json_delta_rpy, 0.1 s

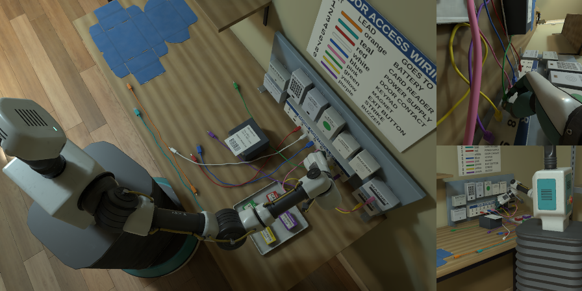R 582 -555 67, 69 -20 -69, 24 97 -4, 0, tips 18 37 124, 16 58 126, 7 45 62, -10 43 56, -22 42 51. Base. Camera 88 -524 1216, 26 25 -93, 61 -79 -5

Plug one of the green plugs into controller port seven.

{"arm": {"position": {"x": 1.2, "y": -1.4, "z": 0.4}, "rotation": {"roll": -0.2, "pitch": -0.2, "yaw": 0.5}}}
